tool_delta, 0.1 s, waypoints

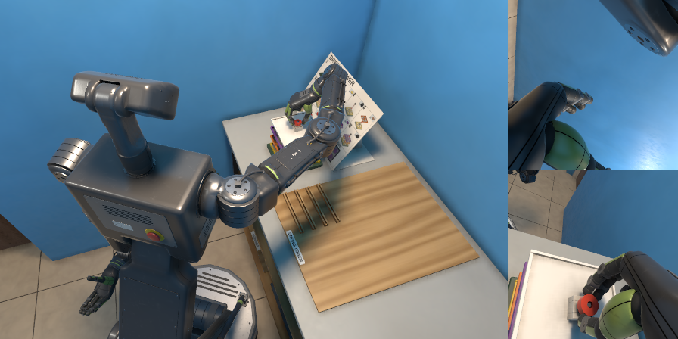R 153 854 943, 0 100 -1, -99 0 13, 23, tips 14 26 125, 24 64 126, 7 65 126, -10 40 66, -21 39 60. L -580 1154 402, -34 -75 -57, 7 -62 78, 96, tips 15 12 123, 21 -106 124, 4 -106 125, -13 -107 122, -28 -104 102. Base. Camera 1854, -1 77 64, 100 1 0

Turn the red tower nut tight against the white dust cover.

R500500500501500517498t501503500i500502500m499497499r500500500l500500499 L500500500501499501500 B500500500
